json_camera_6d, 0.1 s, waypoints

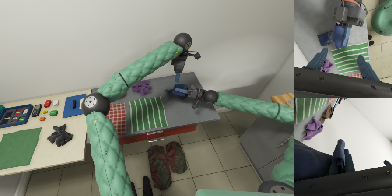R 196 -56 973, -94 -24 22, -26 15 -95, 8. L 187 -131 882, 7 66 75, -34 72 -60, 75. Base. Camera 1645, -7 -65 -75
{"right": {"position": [0.196, -0.056, 0.973], "rotation": [-0.198, 0.959, 0.200, -0.260, 0.146, -0.954], "gripper": 0.008}, "left": {"position": [0.187, -0.131, 0.882], "rotation": [0.939, 0.209, -0.275, -0.337, 0.723, -0.602], "gripper": 0.075}, "base": [0.000, 0.000, 0.000]}

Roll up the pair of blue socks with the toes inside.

{"right": {"position": [0.193, -0.055, 0.973], "rotation": [-0.162, 0.933, 0.321, -0.294, 0.265, -0.918], "gripper": 0.007}, "left": {"position": [0.187, -0.131, 0.882], "rotation": [0.938, 0.208, -0.276, -0.337, 0.726, -0.599], "gripper": 0.075}, "base": [0.000, 0.000, 0.000]}
